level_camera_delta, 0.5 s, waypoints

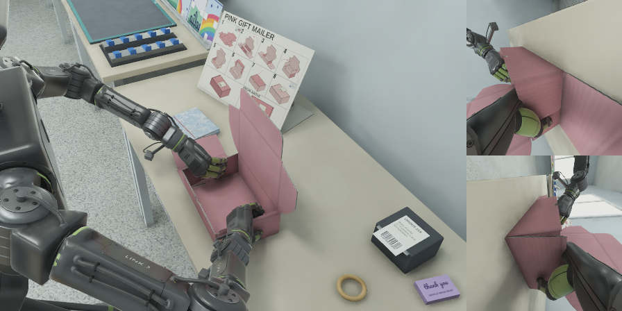R 54 888 725, 61 65 44, -42 -20 88, 20, tips 14 32 122, 21 68 124, 4 66 126, -13 64 122, -28 65 109. L -47 890 947, 74 55 38, -32 -21 92, 0, tips 17 -40 124, 25 -54 127, 5 -51 124, -12 -49 120, -28 -49 109. Base. Camera 1733, 0 66 75, 100 1 0

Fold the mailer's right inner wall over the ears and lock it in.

R501511498499499498482t505519494i500490498m500487496r501496499l500497500 L501504501501501500501t502472487i494520491m500505498r500500500l500499500 B500500500
